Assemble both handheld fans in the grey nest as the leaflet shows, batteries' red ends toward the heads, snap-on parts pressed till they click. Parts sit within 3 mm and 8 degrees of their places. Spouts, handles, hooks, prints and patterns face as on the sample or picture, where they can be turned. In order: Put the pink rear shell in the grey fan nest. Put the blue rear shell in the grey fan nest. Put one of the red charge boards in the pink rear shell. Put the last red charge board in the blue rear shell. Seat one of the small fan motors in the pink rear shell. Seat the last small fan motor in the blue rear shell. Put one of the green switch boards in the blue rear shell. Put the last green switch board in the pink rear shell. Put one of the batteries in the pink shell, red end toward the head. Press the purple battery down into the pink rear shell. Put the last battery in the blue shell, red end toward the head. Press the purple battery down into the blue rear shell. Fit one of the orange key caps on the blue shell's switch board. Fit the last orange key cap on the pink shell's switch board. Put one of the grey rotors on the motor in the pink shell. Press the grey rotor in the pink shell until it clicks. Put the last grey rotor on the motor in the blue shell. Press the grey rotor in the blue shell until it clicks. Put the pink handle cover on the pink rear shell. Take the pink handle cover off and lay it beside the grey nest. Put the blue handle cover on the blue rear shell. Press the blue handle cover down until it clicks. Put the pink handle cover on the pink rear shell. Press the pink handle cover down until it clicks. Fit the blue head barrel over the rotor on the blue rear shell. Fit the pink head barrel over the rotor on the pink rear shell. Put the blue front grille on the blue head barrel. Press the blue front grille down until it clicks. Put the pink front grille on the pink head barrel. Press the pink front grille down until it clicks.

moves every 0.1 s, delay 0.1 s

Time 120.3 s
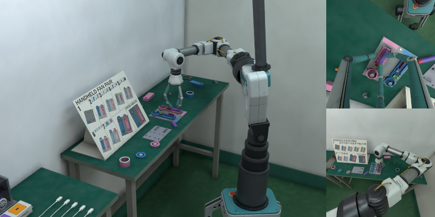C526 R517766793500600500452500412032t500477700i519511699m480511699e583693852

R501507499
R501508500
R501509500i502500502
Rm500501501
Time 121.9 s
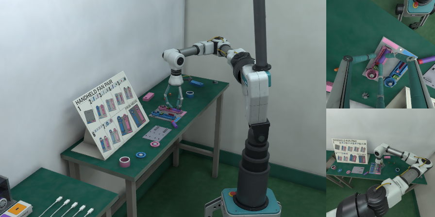C526 R516766793500600499452499412033t500477700i519512700m481513700e583693852

R501486495500487500500m498501500
R501489492500478500500t500499500i500500499m499498499
R501494490500467500500i498499497
R500497488500459500500m500498499e492499498
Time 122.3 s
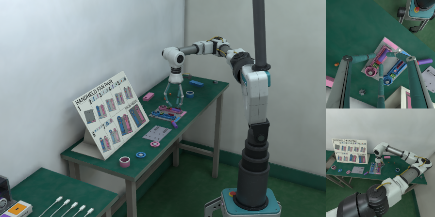C526 R516763792500600500467500406037t500476700i523513701m479513700e582693852

R499498487500455500500i499500499
R499499487500453500500
R499499487500452500500
R500499487500451501500
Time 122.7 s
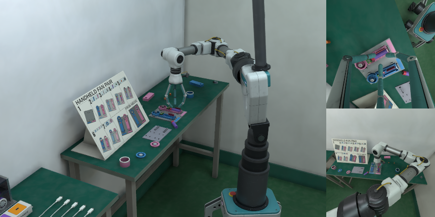C526 R516763789500600500517500401036t500476700i521512700m479512700e578694851

R500499486500451501500
R500499486500451500500
R499499487501451500500
R499499487500451500500
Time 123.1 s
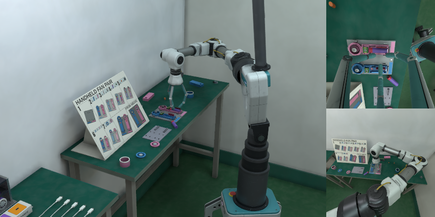C526 R515763784500600500566500425036t500476700i521513700m479512700e574695850

R499499486500451500500
R500499486500451500500
R499499486500451501500
R499499487500451501500
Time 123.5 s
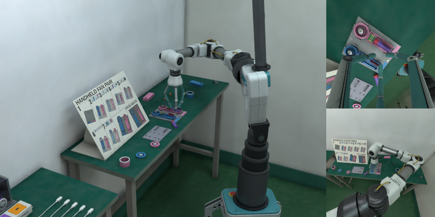C526 R515763780500600500596500471036t500476700i521513700m479512700e570697848

R500499487500451500500e492500497
R500499487500451500500
R499498487500451500500
R499499486500451500500
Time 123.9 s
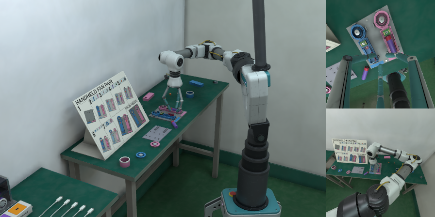C526 R514763776500600500597500525036t500476700i521513700m479512700e567697847

R499499486500451500500
R499499486500451500500
R500499487500451500500
R500499487500451500500
